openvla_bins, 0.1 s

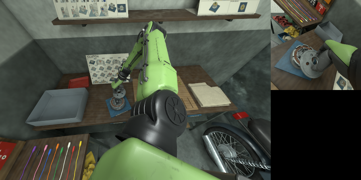R -138 14 760, 8 59 80, -93 33 -15, 20, tips 15 23 124, 15 71 125, 6 45 63, -10 43 56. Base. Head -66 52. Camera 752, 0 -61 -79

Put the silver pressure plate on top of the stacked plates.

125 134 120 127 122 126 14 128 128 128 128 128 128 128 128 128 128 128 128 128 128 128 128 128
